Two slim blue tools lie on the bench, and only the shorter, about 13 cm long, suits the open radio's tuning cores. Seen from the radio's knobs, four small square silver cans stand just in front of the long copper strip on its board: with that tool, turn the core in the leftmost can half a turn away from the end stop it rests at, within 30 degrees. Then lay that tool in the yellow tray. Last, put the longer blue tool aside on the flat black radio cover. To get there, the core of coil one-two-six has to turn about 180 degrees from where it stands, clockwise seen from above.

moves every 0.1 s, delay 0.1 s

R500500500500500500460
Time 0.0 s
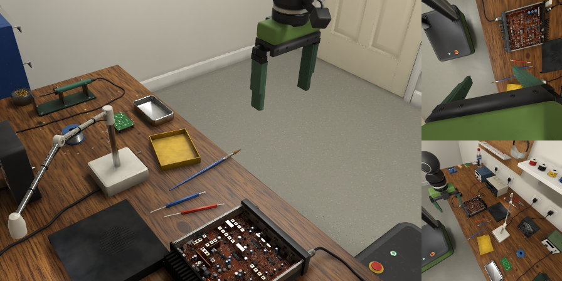C538 R533605421500600500419500441110e557538425

R498500499499501501460
R495500499497504502460
R490499498493508505460
R483498496489514507460
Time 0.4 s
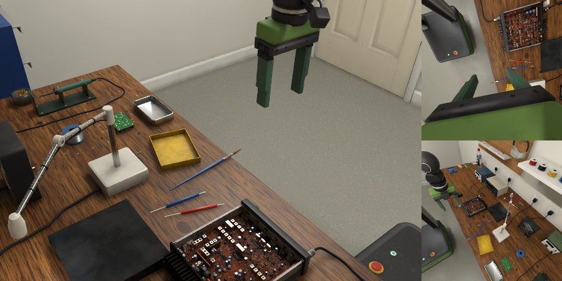C538 R532605421498600498418498443070e558538426

R475495494484521511467
R467490492479527513500
R461483491474532515500
R457476491471534515500
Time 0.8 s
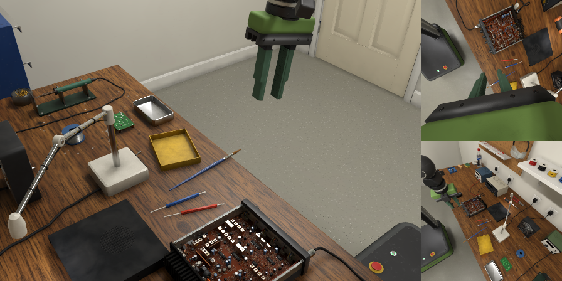C538 R524603419485597483409480464030e559538431

R456469491469536515500
R456463492468536514500
R456458492466536513500
R456453493465535512500
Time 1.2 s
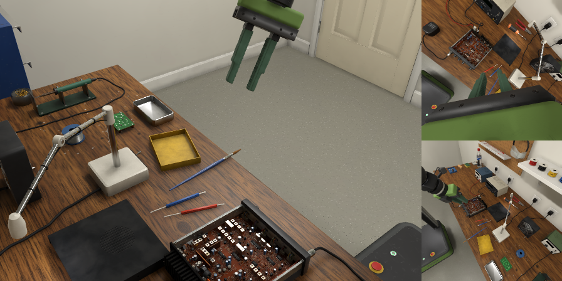C538 R511594416460584463408461510030e562538440

R456449494463533511500
R456446494462532509500
R457445495461531508500
R458444496461529507500
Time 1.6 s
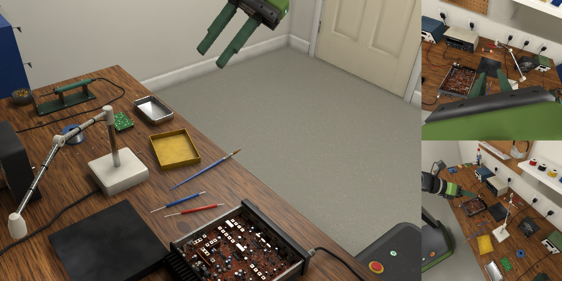C538 R497579414437562453425465556030e564538445

R462448497463526506500
R467454498467522505500
R474464498473516503500
R482474499481511502500
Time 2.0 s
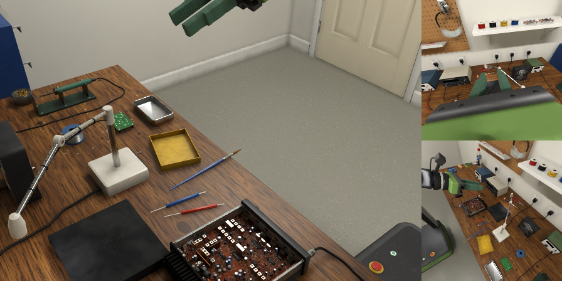C538 R485564413421539454446489583030e563538444

R489484499488507502500
R494491499
hold
hold
